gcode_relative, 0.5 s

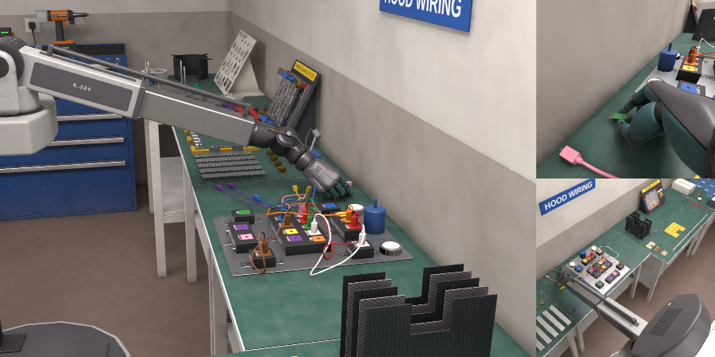R 947 -80 11, 61 21 -76, 32 -95 0, 0, tips 16 39 119, 21 61 122, 6 33 80, -8 30 73, -17 31 64. Base. Camera 452 -1829 678, 14 93 -33, 99 -15 0

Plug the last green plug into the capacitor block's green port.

G91 G1 X0.2 Y-0.3 Z1.9
M100 (thumb) -0.1 3.9 -0.4
M100 (index) 0.1 -4.2 -0.4
M100 (middle) 0.5 -1.6 -6.2
M100 (ring) 0.3 -1.1 -5.4
M100 (little) -0.7 0.0 -4.9
